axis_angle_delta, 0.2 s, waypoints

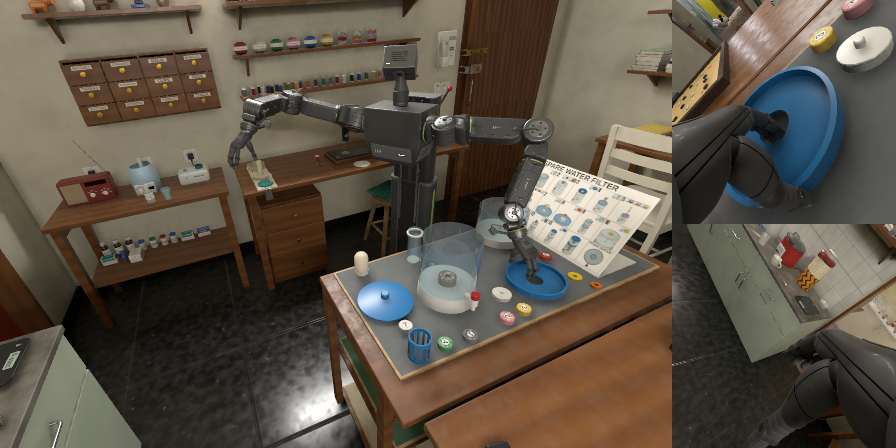R 611 -354 1133, 1 0 -100, 100 0 1, 81, tips 13 -10 103, 18 89 104, 3 90 105, -11 90 102, -24 88 86. L 238 596 784, 0 0 -100, -48 -88 0, 60, tips 13 -5 105, 19 -77 105, 6 -77 105, -8 -34 51, -18 -33 46. Base. Camera 1333 706 1570, -65 -56 -52, -62 78 -7

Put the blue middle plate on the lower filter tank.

right position: 0.0 0.0 0.0
left position: 0.2 0.2 1.1; rotation: -0.06 0.07 -1.00 0.5; gripper: 4.5; thumb: 0.3 -3.9 -0.9; index: 0.0 2.2 -0.1; middle: -0.1 2.1 -0.4; ring: 0.0 0.0 -0.2; little: 0.0 0.0 -0.1
base: 0.0 0.0 0.0
